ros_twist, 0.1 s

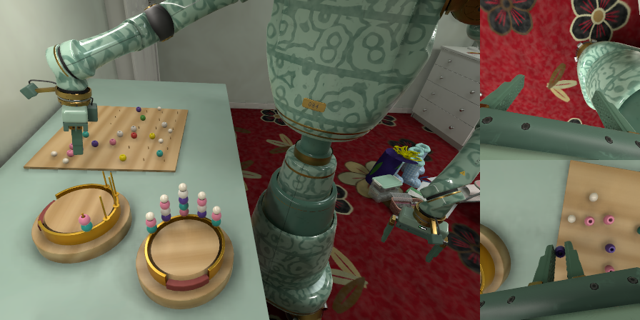R 513 -458 888, 14 -9 -99, -53 -85 0, 17. L 88 354 655, -1 1 -100, 0 -100 -1, 110. Base. Camera 803 160 1282, -72 -39 -57, -53 85 8

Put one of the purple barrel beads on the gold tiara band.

right_twist: {linear: {x: 0.077, y: 0.178, z: 0.146}, angular: {x: -0.03, y: 0.02, z: 0.47}}
right_gripper: {position: 0.000}
left_twist: {linear: {x: 0.000, y: 0.000, z: 0.000}, angular: {x: 0.00, y: 0.00, z: 0.00}}
left_gripper: {position: 0.110}
cmd_vel: {linear: {x: 0.000, y: 0.000}, angular: {z: 0.00}}
